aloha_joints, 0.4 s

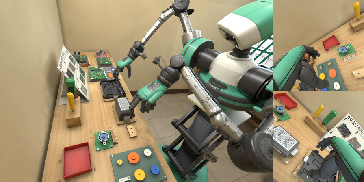R joints 6 144 -40 127 19 4 110, 380 -437 192, 0 0 -100, 100 0 0, 70, tips 15 5 124, 24 89 126, 6 89 125, -10 40 66, -21 39 60. L joints 78 15 -65 108 39 -107 72, 472 -43 266, 1 0 -100, -100 0 -1, 77, tips 15 -1 124, 23 -92 126, 6 -93 125, -10 -40 66, -22 -39 59. Torso joints 267. Base. Camera 731 289 630, -45 -70 -55, -87 47 12
[1.360, 0.264, -1.126, 1.885, 0.686, -1.868, 1.264, 0.80, 0.015, -0.001, 0.124, 0.023, -0.092, 0.126, 0.006, -0.093, 0.125, -0.010, -0.040, 0.066, -0.022, -0.039, 0.059, 0.111, 2.514, -0.701, 2.217, 0.325, 0.068, 1.916, 0.72, 0.015, 0.005, 0.124, 0.024, 0.089, 0.126, 0.006, 0.089, 0.125, -0.010, 0.040, 0.066, -0.021, 0.039, 0.060, 0.267, 0.000, 0.000, 0.000]

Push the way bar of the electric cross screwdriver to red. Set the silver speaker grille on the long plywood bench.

[1.201, 0.449, -1.207, 2.158, 0.598, -1.847, 1.370, 0.74, 0.015, -0.003, 0.125, 0.024, -0.091, 0.126, 0.006, -0.092, 0.125, -0.010, -0.040, 0.067, -0.021, -0.039, 0.059, 0.111, 2.515, -0.700, 2.218, 0.325, 0.067, 1.916, 0.62, 0.015, 0.013, 0.125, 0.024, 0.084, 0.126, 0.007, 0.085, 0.125, -0.010, 0.040, 0.065, -0.021, 0.039, 0.060, 0.267, 0.000, 0.000, 0.000]
